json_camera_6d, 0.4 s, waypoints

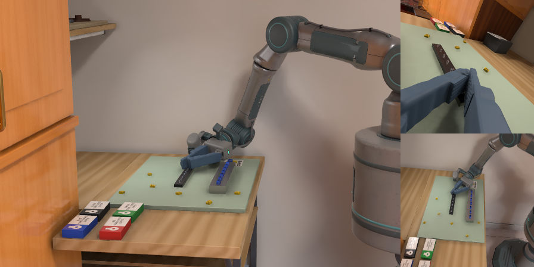R -42 89 1988, -68 37 -63, -72 -21 66, 0. Base. Camera 536, -1 -98 -21
{"arm": {"position": [-0.042, 0.089, 1.988], "rotation": [-0.110, -0.906, -0.409, -0.724, -0.209, 0.658], "gripper": 0.000}, "base": [0.000, 0.000, 0.000]}

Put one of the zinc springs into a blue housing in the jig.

{"arm": {"position": [-0.043, 0.088, 1.989], "rotation": [-0.107, -0.902, -0.418, -0.717, -0.221, 0.661], "gripper": 0.001}, "base": [0.000, 0.000, 0.000]}
